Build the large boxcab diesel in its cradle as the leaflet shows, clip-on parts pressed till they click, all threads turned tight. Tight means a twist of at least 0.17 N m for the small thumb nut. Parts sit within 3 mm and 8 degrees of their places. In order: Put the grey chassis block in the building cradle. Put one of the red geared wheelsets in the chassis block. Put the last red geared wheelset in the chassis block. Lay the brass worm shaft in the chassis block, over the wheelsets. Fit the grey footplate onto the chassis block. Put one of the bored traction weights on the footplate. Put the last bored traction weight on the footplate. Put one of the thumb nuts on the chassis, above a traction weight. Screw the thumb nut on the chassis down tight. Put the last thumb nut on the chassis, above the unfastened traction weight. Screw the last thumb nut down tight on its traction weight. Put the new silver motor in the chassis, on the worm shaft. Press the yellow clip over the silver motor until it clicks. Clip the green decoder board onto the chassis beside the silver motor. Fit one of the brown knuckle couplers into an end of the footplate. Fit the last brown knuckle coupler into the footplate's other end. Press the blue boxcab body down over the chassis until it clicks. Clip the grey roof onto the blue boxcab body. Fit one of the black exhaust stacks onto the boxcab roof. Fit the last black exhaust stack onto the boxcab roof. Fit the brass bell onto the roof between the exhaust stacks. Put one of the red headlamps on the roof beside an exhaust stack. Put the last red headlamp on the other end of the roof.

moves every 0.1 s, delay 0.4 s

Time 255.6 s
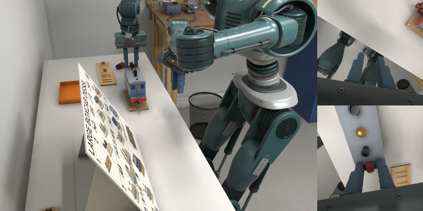C530 R475634554499600500403499477025e493562624 L518640514500600499444500583024e523575440

hold
hold
hold
R500499501
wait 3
R500485500e502490500
R500472503500503500500e505484503
R500478514500519500500
R500492526500536500500
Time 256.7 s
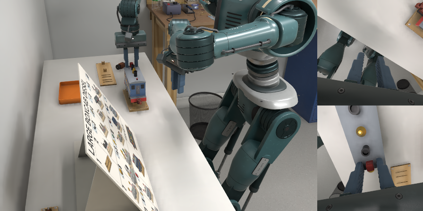C530 R475633554499600500403499477025e494562625 L518640514500600499444500583024e523575440

R500505534501546500500
R500514535501549499503e517506528
R501518535500550499500e518507526
R500519536500551500500e520510527
R500520536500551500500e521511526
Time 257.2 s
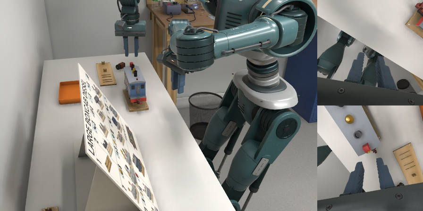C530 R475625562499600500401499514025e498558631 L518640514500600500444500583024e523575440

R500520536500550500500e521511523
R500519535501550500500
R500519535501550500500
R500519536500550500500
R500519536500550500500
